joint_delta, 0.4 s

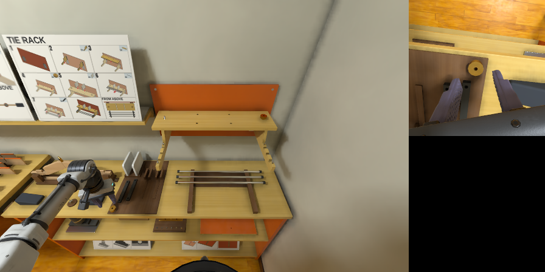R joints -92 82 98 86 -82 -81 -15, 612 422 70, 0 0 -100, -34 94 0, 45. Torso joints 685. Base. Head 0 39. Camera 256 0 731, 78 0 -63, 0 -100 0

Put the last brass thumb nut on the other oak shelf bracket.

R509473528476520538501500
